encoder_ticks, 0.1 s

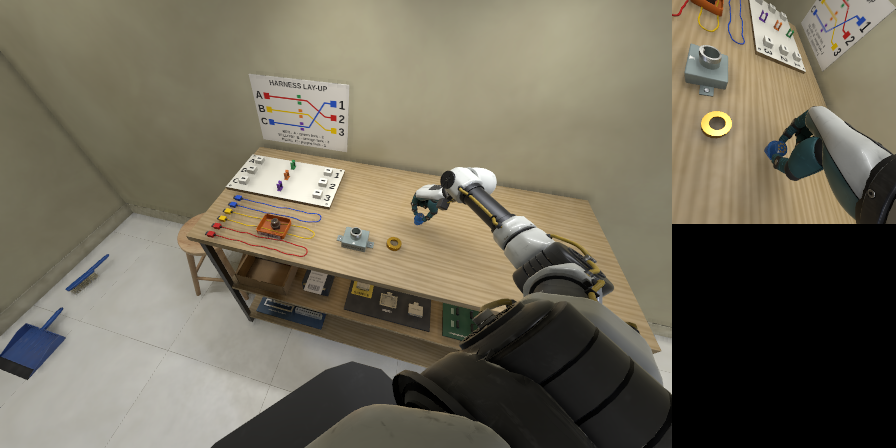R joints 6 57 72 75 -52 -31, 427 -594 76, 1 0 -100, 99 16 1, 10, tips 17 30 124, 17 64 125, 7 45 63, -10 43 56, -22 42 51. Torso joints 433. Base. Head -31 48. Camera 59 -48 713, 56 -34 -75, -52 -85 0
2112,2702,2867,2904,1454,1696,10,17,30,124,17,64,125,7,45,63,-10,43,56,-22,42,51,433,0,0,2048,1692,2599

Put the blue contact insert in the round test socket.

2044,2706,3041,2744,1464,1986,0,18,47,118,19,47,119,7,45,63,-10,43,56,-21,41,52,433,0,0,2048,1694,2599
